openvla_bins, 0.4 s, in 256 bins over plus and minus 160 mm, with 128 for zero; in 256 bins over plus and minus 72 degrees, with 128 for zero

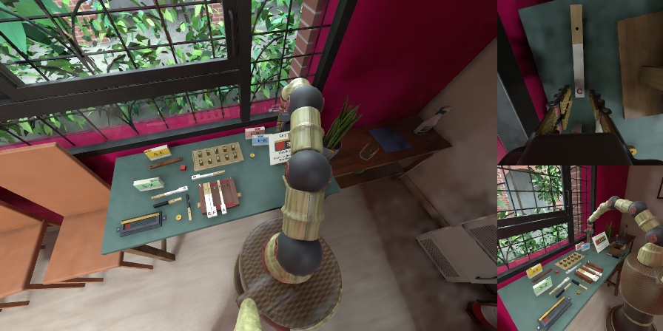R 208 -226 1162, 0 54 84, 11 84 -53, 38. Base. Camera 906, 0 -54 -84

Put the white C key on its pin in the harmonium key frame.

128 136 142 128 128 128 73 128 128 128
